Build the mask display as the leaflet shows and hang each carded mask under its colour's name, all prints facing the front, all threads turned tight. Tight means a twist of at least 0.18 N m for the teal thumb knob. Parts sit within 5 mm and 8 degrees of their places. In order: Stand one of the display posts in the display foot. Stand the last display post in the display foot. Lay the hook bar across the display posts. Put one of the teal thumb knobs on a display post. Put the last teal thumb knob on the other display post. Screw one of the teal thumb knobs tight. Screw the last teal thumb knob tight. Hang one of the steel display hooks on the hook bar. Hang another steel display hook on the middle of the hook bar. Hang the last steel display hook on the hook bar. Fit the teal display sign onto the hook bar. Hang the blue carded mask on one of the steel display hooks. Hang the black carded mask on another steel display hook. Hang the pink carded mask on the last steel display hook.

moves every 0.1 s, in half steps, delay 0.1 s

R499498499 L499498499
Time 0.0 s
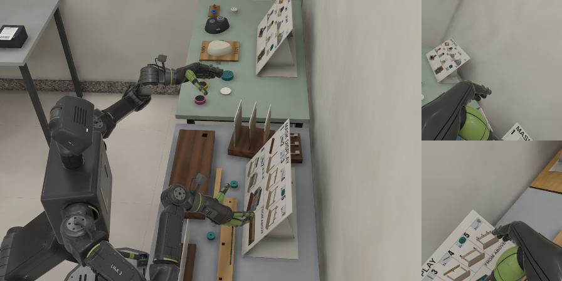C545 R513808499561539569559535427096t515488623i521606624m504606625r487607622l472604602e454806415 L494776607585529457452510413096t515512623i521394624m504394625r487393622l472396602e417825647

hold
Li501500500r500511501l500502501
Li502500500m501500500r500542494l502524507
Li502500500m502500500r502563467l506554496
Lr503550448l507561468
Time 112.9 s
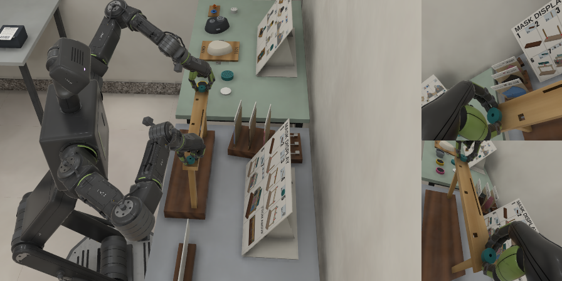C545 R475799537500600501583499556021t515529624i524565625m506566625r490541558l479539553e446751448 L483799628500600501400500503022t515472624i524435625m506434625r490459558l479461553e403752683

R500498500500590500500 L499498501500586500500
R497498500500588500500e534444584 L499498501500584500500e500512503
R499498499500586500500t503515496r499501499l500501499e525438591 L499498499500584500500r499499499l500499499
R497498497499590501500 L497496497500588500500
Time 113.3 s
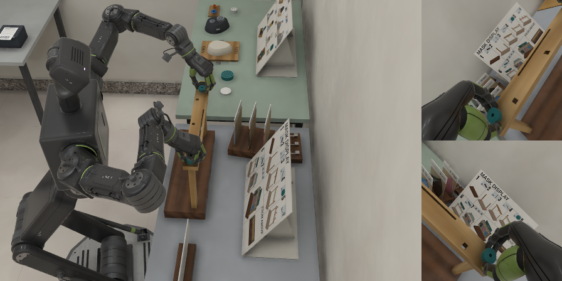C545 R475799537501600501599499485021t515529624i524565625m506566625r490542556l479540551e453739464 L484799628500600501427499568022t515472624i524435625m506434625r490458557l478460552e403756685

R497498497499598501500e519452600 L497498497500596500500
R497500497499604501500e500438603 L497498497500602500500
R497500497499610501500e479426606 L497496497500606500500
R497498497500614500500e473438600 L497496497500610500500
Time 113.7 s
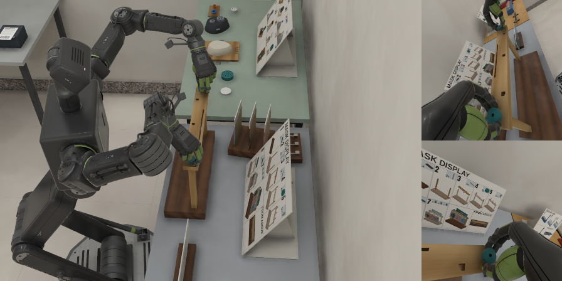C545 R475799537500600500560500420021t516529624i524565625m506565625r490542556l478541551e453726486 L483799628500600500493500600022t515472624i524435625m506434625r490458556l478459551e416757680

R497498497500616500500e481462586 L498498496500614500500
R497498497501612501500 L497498494503612500500
R496500496501604501500e481478564 L497496494503604500500e573496439
R496500496500590500500t501511497i499496499m500494498r500501500l500501500e450454587 L497496497501590501500t499490498i499505499m500504499l500499500
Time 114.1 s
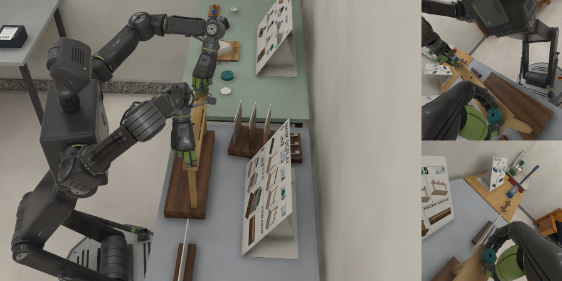C545 R475800537500600500490500401021t516529624i524565625m506565625r490542556l478541551e450719502 L483799628501600499561500579022t515472624i524435625m506434625r490458556l478459551e433757668

R497496500501554499500t500504499i500499500m500498500r500501500e459468565 L494496500501554501500t500497500i500502500m500502500l500499500
R496496502501520499500t500499500i500501500m500501500r500499500l500499500 L494498500503520500500t500501500i500499500m500499500l500501500
R497498497t500497500i500503500m500503500r500499500l500499500 Lt500503500i500497500m500497500l500501500
Rt500495500i500505500m500505500 Lt500504500i500495500m500495500
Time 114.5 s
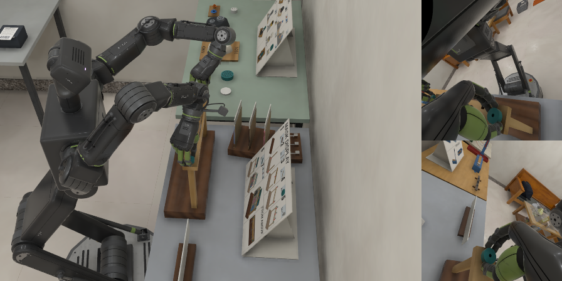C545 R475799537501600500457501410025t515526625i524567625m506567626r490542556l478541551e444715510 L483799628500600499584501555026t516474624i524433625m506433625r490458556l478459551e437757663

Rt500492500i500508501m500507500r500499504l501499503 L500498497t500506500i500494500m500493500r500500503l501502502
Rt500495500i500505501r500499503 Lm500496500r500501504l501501505
Ri499502500m500502499r500499507l501499506 Lm500498500r500500505
Lr500500504l501500503
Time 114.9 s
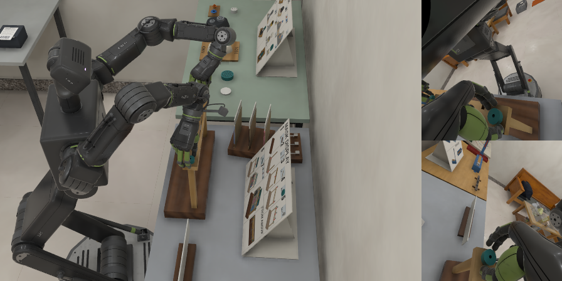C545 R475799537501600500457501410038t515520625i524573626m506574626r490541559l478540554e444715510 L483799628500600500584500555037t515479624i524428625m506427625r490458560l478461555e438757663

Rl501499503 Lr500500503
Rr500500502l500500502 Ll500500502
Rr500500502l500500502 Lr500500502l500500502
Rr500500502
Ll501500502
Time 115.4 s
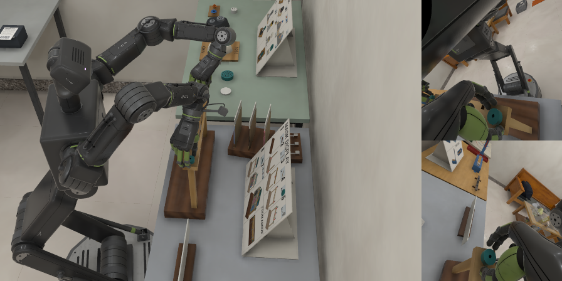C545 R475799537501600500457501410038t515520625i523573625m506573625r490540566l478539559e444715510 L483799628500600500584500555038t515480624i524427625m506427625r490458564l478461558e438757663

Lr500501501
R499498499500492500500 L497496497500492500500
R497500497499452501500e520512470 L499496499501452499500r500501501
R499498499499408501500e516510450 L499498499501412499500r500501501
R499498499500388500500e506504443 L497498497499392499500
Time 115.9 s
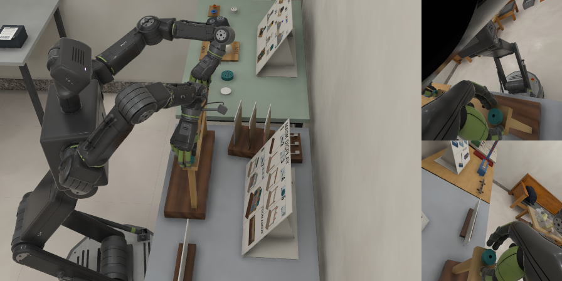C545 R475800537500600500480500402038t515520625i523573625m506573625r490540566l478539559e446716504 L484799628500600501568499573038t515480624i524427625m506427625r490459565l479461560e432757669

R497496500501384499500e505506433 L496496499499386499500
R499498499501386499500 L497494497499386499500
R500500497500386500500 L498498496499386499500e414500546
R500498497500392500500 L500498497499392499500
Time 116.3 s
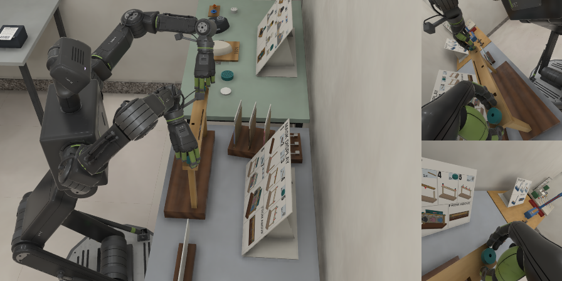C545 R475799537500600500563500422038t515520625i523573625m506573625r490540566l478539559e445717488 L483799628500600501491499600038t516480624i524427625m506427625r490460566l479461560e414757681

R500498497501398499500e486522403 L500498497499398499500
R500498497501404499500 L500498497499406499500
R499498499500410500500 L498496496499412499500e463484507
R499498499500416500500 L498496496499416499500
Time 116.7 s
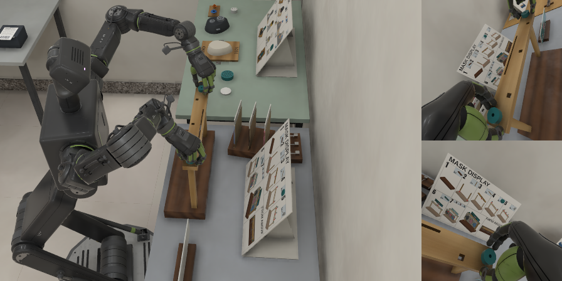C545 R475799537500600500599500487038t515520625i523573625m506573625r490540566l478539559e443724467 L483799628500600501426499567038t516480624i524427625m506427625r490460566l479461560e402755685

R499498499500416500500e483556413 L499498499499416499500
R499500499500414500500 L499498499500416500500
R497500497500416500500 L499496499500418500500e528480485
R498498496501418501500 L499498499500420500500
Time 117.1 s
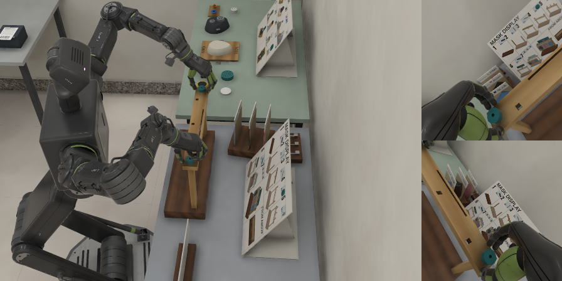C545 R475799538500600499583500556038t515520625i523573625m506573625r490540566l478539559e439737450 L483799628500600500400500503038t516480624i524427625m506427625r490460566l479461560e404751683

R499498499501420501500e503566459 L500500500500420500500
R500498500501420499500e519580471 L500498500501420501500
R499500499500416500500e533592485 L497498500501418501500
R499500499500414500500e543588504 L497498500501416501500
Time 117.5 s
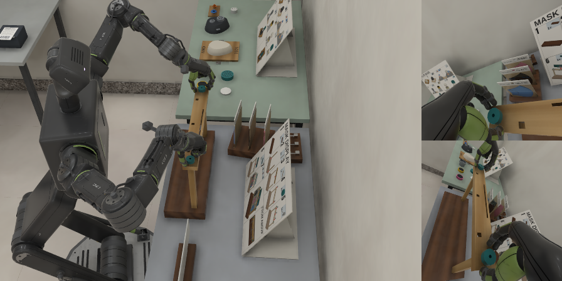C545 R475799538501600500543500590038t515520625i523573625m506573625r490540566l478539559e443753444 L484799628500600500412500452038t516480624i524427625m506427625r490460566l479461560e414742675

R499500499500406500500e550580522 L497498500500408500500
R496498499500392500500t500503500i500499501m500498501 L496498499500396500500t499498500i500502500m500502500
R497498500501384501500t500506500i500496501m500496501 L497500500500388503500t499495500i500504500m500505500
R497498503500384500500i500495500m500495500 L497500500500388503500i500504500e562480427
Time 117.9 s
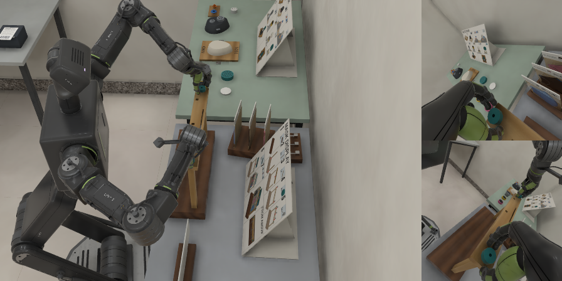C545 R475799537500600500460500592034t515523625i524572626m506571626r490540566l478539559e454766451 L484799628500600500476500403034t515478624i524429625m506429625r490460566l479461560e428737661

R497500503500418500500t500505500i500493500m500494500 L496498499500422500500t500496500i500504500m500505500e536476443
R496498502500464500500t500505500i500493500m500494500 L496496499500466500500t500496500i500504500m500505500
Rt500505500i500494500m500495500 Lt500496500i500504500m500505500
Rt500500499i500499499m500494499 Lt500501500i500504500m500505500
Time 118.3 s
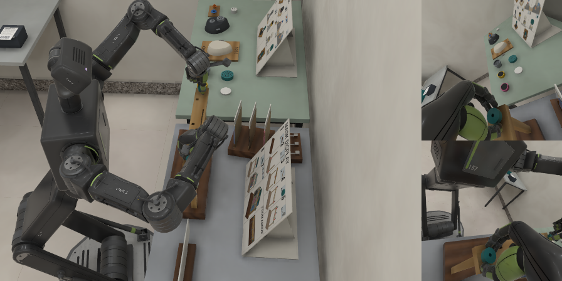C545 R475799537500600501429499571024t515526625i524565626m506565626r490540566l478539559e460767459 L483800628500600501512501401025t515474625i524434625m506434626r490460566l479461560e433734654

Rt500506498i500496498m500498498 Li500504500m500500499
Rt501512497i499493498m500496498r500500498l501500498 L500498500i500505500m500499499
R500498500499534499500t501515496r500500497 L500498500500534500500i500502500
R499498501499578499500t501512497l501501497 L497498500500580500500t501493499m500504500
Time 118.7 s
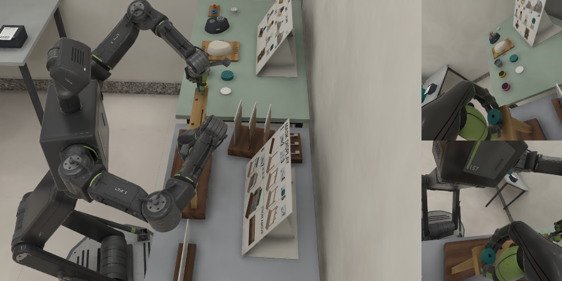C545 R475799538500600501432500573022t515527624i524564626m507564625r490540565l479539558e459767457 L484800628499600501509501400026t515477625i524437626m506435625r490460566l479461560e432734655

R496498499500602500500t502512497i499493498m499495498r500500497e444486431 L496498499500608500500t501488498i499503499m500506499r500500497l500500497
R496498499500608500500t502513497i499492498r500500497l501500498 L496498499500614500500t501486497i499505498m500507498
R497498500500604500500t503515496m500494497l500500498e450472457 L497498500500606500500t499486497i499506498m500507498r500500497l501500497
R500498503501596499500m500494498r500500497l500500498 L500498500499598499500t499486496i499507498m499508497r500500497l501499497
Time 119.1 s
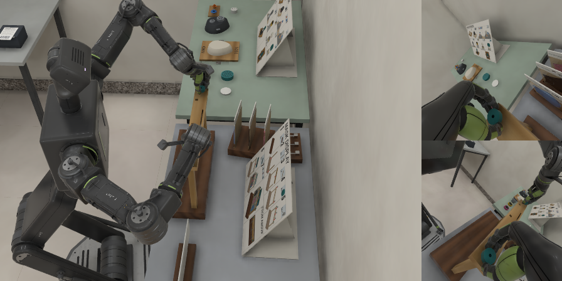C545 R475799537500600500499500600021t514527624i524564626m506564625r490540561l479540555e447762445 L483800628499600501436500423022t517474624i524437625m507436625r490460563l479461557e419739670

R500498500501590499500l500500498e473466485 L501498501499594499500i499506498
R499498499500586500500i498492498r500501497l500501498 L500498500499592499500r500500497l500500498
R499498499500588500500 L497498500500592500500t498487496r500499497l500500498
R497498500500586500500 L497498500500588500500e455542531
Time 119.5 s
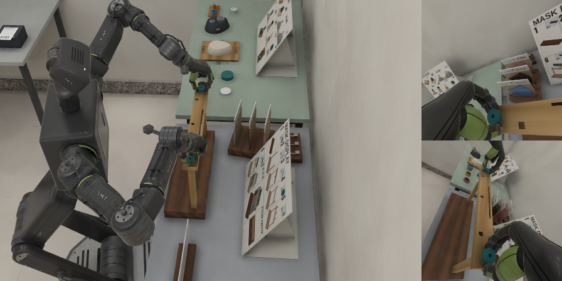C545 R475799537500600500568500573021t515527624i524564626m506564625r490541558l479541553e444755444 L483800628499600502400500492021t517473624i524438625m506436625r490460559l479460554e406750682

R500498500500584500500r500501498l500501498 L500498500499586499500r500499497l500499498
R500498500500582500500e530450555 L499498499497584500500
R499498499499582499500 L499498499497584500500
R499498499499582499500r499502499 L499496499499586499500t498487497r500499499l500499499e517530502
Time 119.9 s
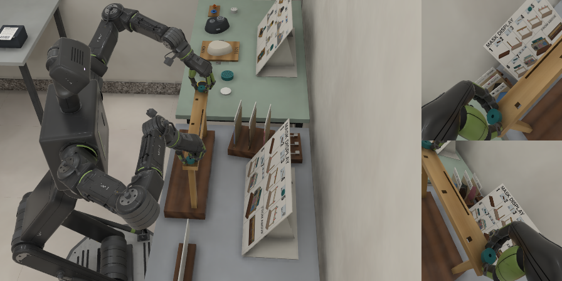C545 R475799537500600500598500520021t515527624i524564626m506564625r490542556l478542551e450745455 L483800628500600501416499553021t516473624i524438625m506436625r490459557l478459552e402756685

R497498500499586501500e530444588 L497496500500582500500
R496498499499596501500e525440602 L499496499500574500500
R497498497499598501500 L499496499500568500500t497487496r500498499
R497498497499586501500e506454585 L497496497500566500500
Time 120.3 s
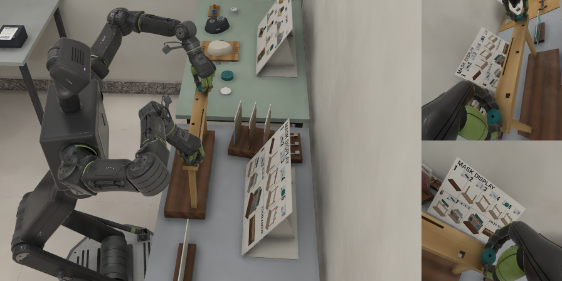C545 R475799537501600500592500461021t515527624i524564626m506564625r490543556l478542551e456735474 L483799628500600501452500588021t516474624i524438625m506436625r490458556l478458551e409760683

R497500497499572501500e490450573 L497498497500566500500
R496498496500568500500e486454566 L497496497500566500500
R496498499500566500500e483458563 L497496497500566500500
R499498499500566500500e487468556 L497498497501566499500
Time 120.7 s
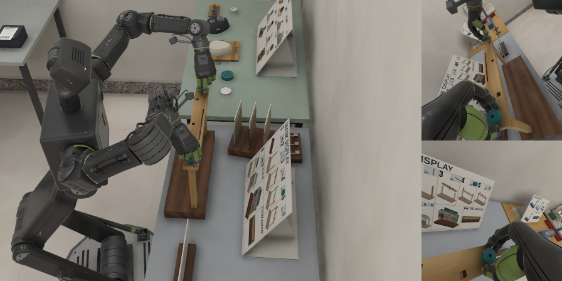C545 R475800537500600500558500418021t515527624i524564626m506564625r490543556l478542551e453724489 L483799628500600500500500600021t515473624i524438625m506436625r490457556l478458551e419760679

R497498497500564500500e485474552 L499498499503566500500
R497498497500564500500e489484544 L500496497501566501500
R497498497501564501500 L497498497501564501500
R497498497501564501500e508506524 L497496497501564499500
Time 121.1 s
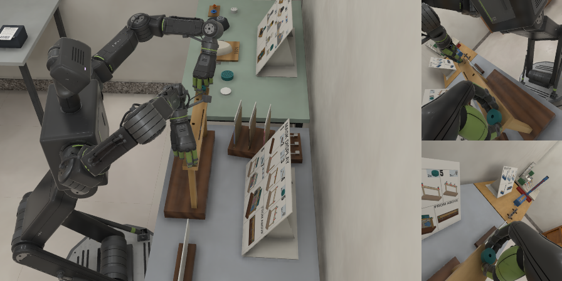C545 R475800537500600500506500400021t515527624i524564626m506564625r490543556l478542551e451721498 L483799628500600500553500585021t515474624i524438625m506436625r490457556l478458551e430760671

R497498497500564500500e486484542 L497496497501556499500t499492498i499503499m500505498
R497498497500564500500e460462567 L497498497501530501500t500499500i500501500m500501500
R496498499500554500500t502509498i499495499m500497499e459466565 Lt500502500i500498500m500498500
R497498500500530500500t501502500i500499500m500499500 Lt499503500i500496500m500496500
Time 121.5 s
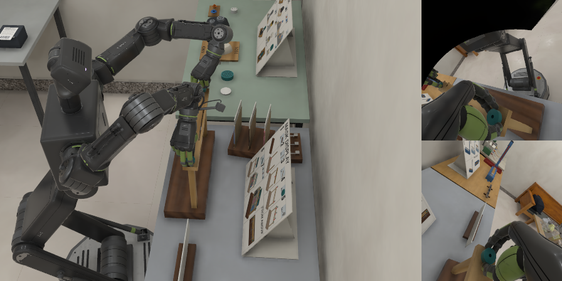C545 R475800537500600500464500407021t515527624i524564626m506564625r490543556l478542551e445715509 L483799628500600500573500569023t515475624i524438625m505436626r490457556l478458551e435760667

Rt500498500i500502500m500502500 Lt499506500i500490500m500491500r500501501l500501501
Rt500496500i500504500m500504500 Lt500506500r500501502l500500503
Rt500492500i500509500m500508500r500499501l500499501 Lt500502500m501495500r500502506l500501504
R497498497t501493500m500508500r500499502 Lr500501504l501503504
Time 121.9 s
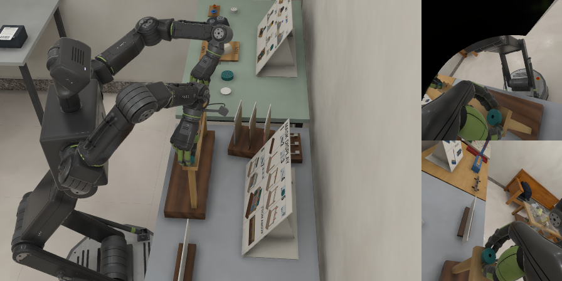C545 R475800537500600500457500410028t514524624i524568626m506567625r490543556l478542551e445715510 L483799628500600500573500569038t515481624i524428625m506427626r490458557l478459553e435760667

Rt501497500i500505499m500505500r500498506l500499504 Li500499500r500502506l501502504
Ri500501499r500499504 Lr500501505l501501504
Rt500501500r500499507l501499506
hold
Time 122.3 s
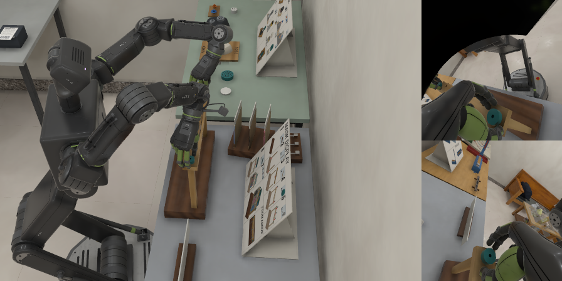C545 R475800537500600500457500410039t515520624i524574625m506573625r490541562l478540555e445715510 L483799628500600500572500569038t515480624i524427625m506427625r490460565l479461559e435760667

Rr500499504l501499504 Ll500500501
Lr500500501
hold
R497498497501482499500e503502491 L499496499499484499500
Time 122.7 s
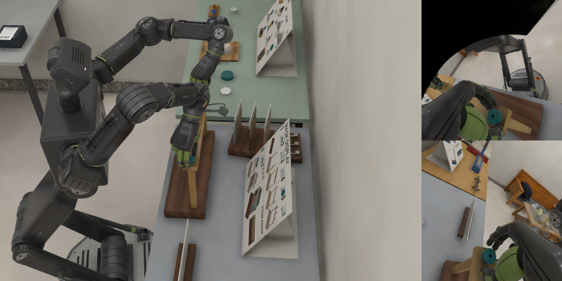C545 R475800537500600500458500409038t515520624i524574625m506573625r490540566l479539559e445715510 L483799628500600500572500570038t515480624i524427625m506427625r490460566l479461560e435760667

R497498497501438499500e514508461 L500498497499446499500
R497498497501400499500 L500498497500412497500
R497498497501386499500e507506436 L497496497499400499500e426500554
R499496499500386500500 L496496499499398499500
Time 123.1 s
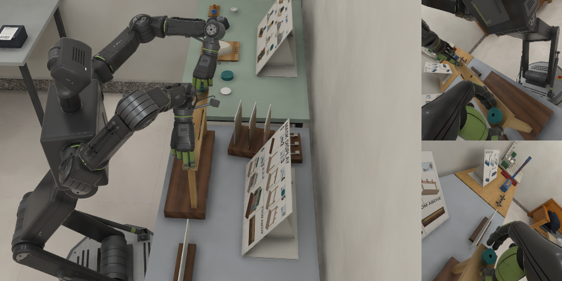C545 R475800537500600501519500402038t515520624i524574625m506573625r490540566l479539559e446716499 L483799628501600500526500597038t515480624i524427625m506427625r490460566l479461560e424760676

R500498497500384500500 L500496497500396500500
R500498497500386497500 L501498496497398500500e424498535
R500498497501388499500 L500498497499400499500
R500498497500392500500 L499496499499404499500
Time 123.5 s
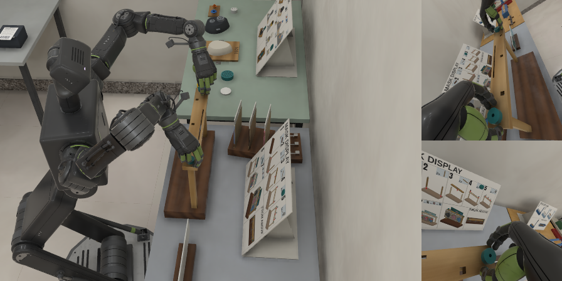C545 R475799537500600501592500461038t515520624i524574625m506573625r490540566l479539559e444718480 L483799628500600501444499583038t515480624i524427625m506427625r490460566l479461560e408759684

R500500497499398499500e486542394 L500496497499410499500
R500500500501402499500 L500498497499416499500
R499498499501406499500e481560400 L499498499499442499500
R500498497500408500500
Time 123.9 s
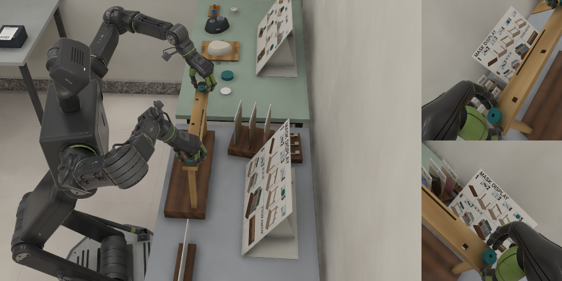C545 R475799537500600500597500524038t515520624i524574625m506573625r490540566l479539559e441730458 L484799628501600500411501547038t515480624i524427625m506427625r490460566l479461560e402758685

R500498497500410500500
R499500499500416500500 L499498499
R499498499500418500500e501566460
R499498499500418500500e517580470
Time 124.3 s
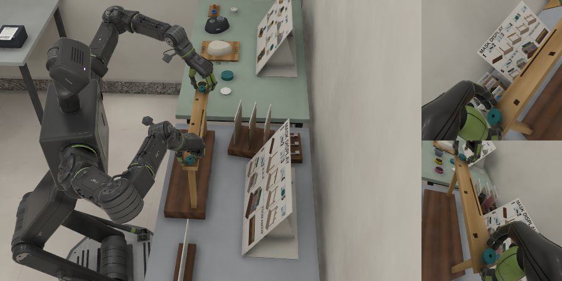C545 R475799537501600500556500583038t515520624i524574625m506573625r490540566l479539559e439743445 L484799628501600500411501545038t515480624i524427625m506427625r490460566l479461560e402758685

R499498499501418501500e531588485
R499500499500414500500e541588500
R499500499500406500500e552582521
R497500500500396500500
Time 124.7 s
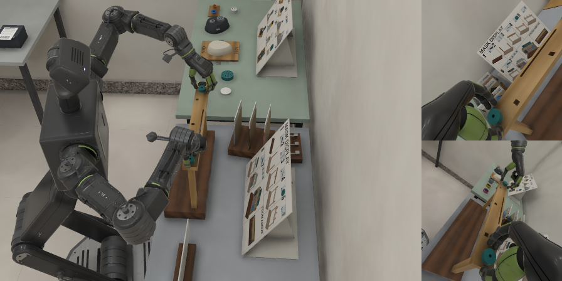C545 R475799537501600500503500600038t515520624i524574625m506573625r490540566l479539559e448762445 L484799628501600500411501545038t515480624i524427625m506427625r490460566l479461560e402758685

R497500500500388500500
R497498500500386500500t500501500i500499500m500498500 Lm500502500
R496498502500414500500t500505500i500495500m500495500 Lt500496500i500504500m500505500
R497498500500460500500m500495500 Lm500505500
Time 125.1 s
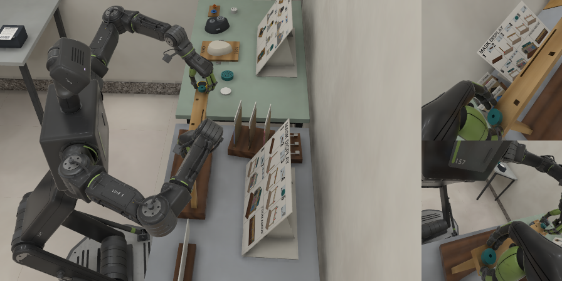C545 R475799538500600501433499574035t515521624i524572625m506571626r490540566l479539559e459767458 L484799628501600500411501545036t515479624i524428625m506429625r490460566l479461560e402758685

Rt500505500i500495500m500495500 Lt500496500i500504500m500505500
Rt500504500i500495500m500495500 Lt500496500i500504500m500505500
Rt500504500m500495500 Li500504500m500505500
Rt500499500i500495500m500494500 Lt500501500i500504500m500505500
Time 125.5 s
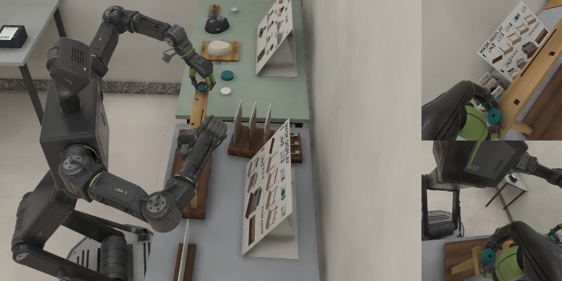C545 R475799537500600501430499571025t515526625i524566625m506566626r490540566l479539559e460767459 L484799628501600500411501545026t514475624i524433625m506435626r490460566l479461560e402758685

Rt500499500i500495500m500499500 Li500504500m500501500
Ri500495500 Li500504500
Rt500504499i499500500m500497499 Li500504500
Rt501517496i499495498m500491497r500500499l500500499 Lt501492499i499503499m500505498r500500499
Rt502525492i498490496m499487494r500500497l501500497 Lt502479495i498508497m499511496r500500497l500500498
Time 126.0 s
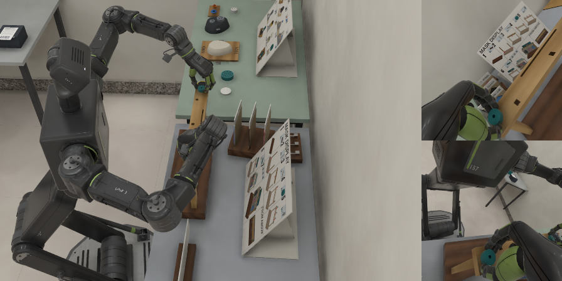C545 R475799537500600501430500571023t515526624i524563626m506564626r490540565l479539559e460767459 L484799628501600500411501545024t515476624i524437625m506437625r490460566l479461560e402758685

Ri498489496 Lt503471490i498512495m499514494l501500497
R499498499500514500500t502524492i498489496m499486494r500500497l501501497e491490489 L497498497500518500500t503478493i499510496m499510495r500500497
R497498500500538500500r500500497l501501498 L497498497500546500500t503478493i499511496m500511495r500500497l501499497
R499498499501552499500t503526491i498488496m500486494l500500498 L497498497500564500500m500511496
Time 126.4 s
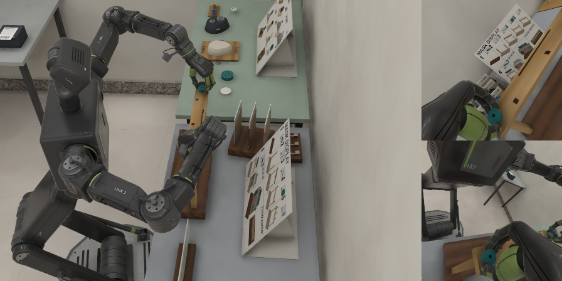C545 R475799538500600500440500580020t515527624i523562625m506563625r490540562l479540555e458766456 L484799628500600500419500559020t516473624i524437625m506439624r491460562l479461556e402759685

R499498499501554499500r500500497l500500498 L497498497501568499500r499500497l500500498e525502493
R500498497500554500500t503527491m500485494l500500498 L497498497501568499500t500478493r499500497l500500498
R500498497500556500500t504529489i498487495m499484493r500501497l500501498 L497498497500570500500
R499498499501556499500t504532488i498485495m499482492l500501498 L497498497500572500500t499477492i498513496r500499497l500499498
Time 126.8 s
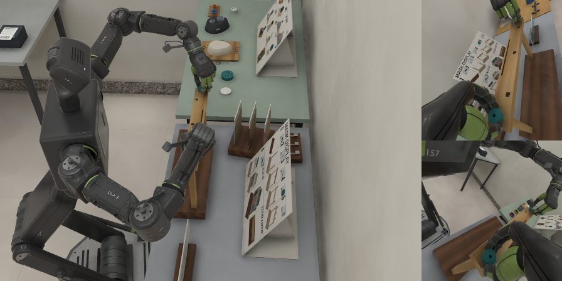C545 R475799538500600500482500598020t513528624i524562625m506564626r490540558l478540553e452765448 L484799628501600500465501594020t517473624i524437625m506439625r490460559l479460553e409760684

R500498497501556499500t505531488r500501498 L496498499501570499500t499473491i497514496m499512495l500499498
R500498497500556500500t506531488r500501499l500501499e474484478 L496498499501552499500t499470489i497516495m499513494e539496482
R500498497500556500500t508531488 L497498497500524500500t499470489i497517494m500514494r500499499l500499499
R499498499500542500500 Ll500499499
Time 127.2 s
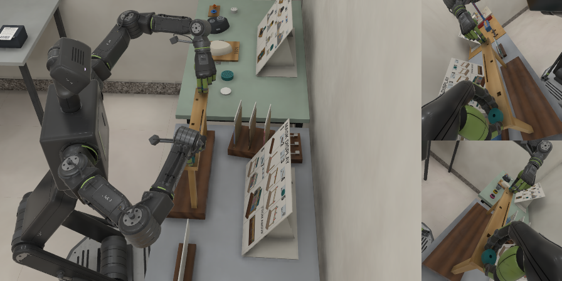C545 R475799538500600501518499598019t511528624i525561625m506564626r490541557l478541551e446762443 L484799627501600499494501600020t518473624i523437625m505440625r490459557l478459552e416760680

R499498499500520500500t509531488r500501499 Lt498469488r500498499
hold
hold
R501498499500518500500 L497500500503524500500t496469488
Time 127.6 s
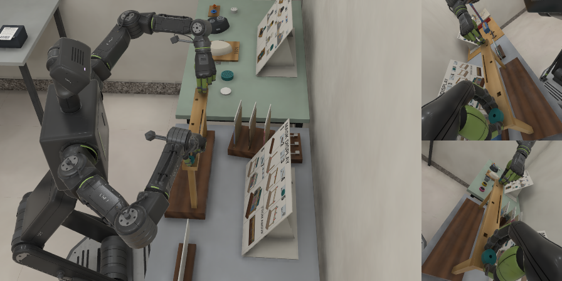C545 R475799538500600501526499596019t511528624i525561625m506563626r490542556l478541551e445761443 L484799627501600499494501600020t518473624i523437625m507440625r490457556l478458551e417760680

R500498497500534500500t510531488i496486494r499501500 L494500500503548500500
R501498496500542500500 L496498499501556501500
R503498497499540499500 L497498500501554501500e544496470
R501498496499526499500t511531488i497485494 L496500502501534499500t494469488i499517494
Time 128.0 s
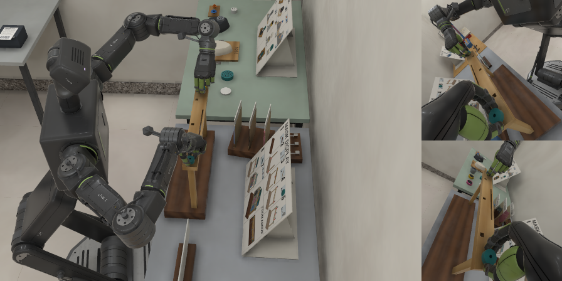C545 R475799538501600501553499585019t511528624i524561625m506563626r489543556l478541551e444759442 L484799627501600499534501594020t519473624i522437625m506440625r490457556l478458551e425760675

R500498497e499490501 L494498500501512499500
hold
Rt512531487 L496498502501502501500
hold
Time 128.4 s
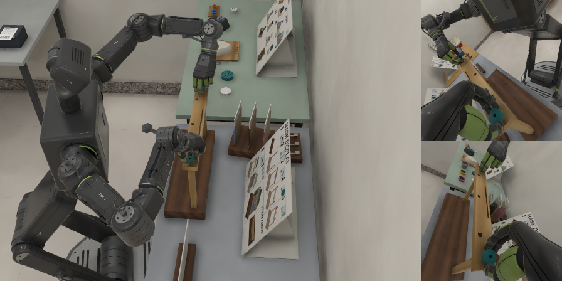C545 R475799538501600501554499584019t512528624i525561625m506563626r489543556l478541551e444758443 L484799627500600499536501593020t518473624i524437625m506441625r490457556l478458551e426760674

Lt492469488i497516494m499512494
Rt513531488i496485494
R500498497500516500500
R500498497500532500500
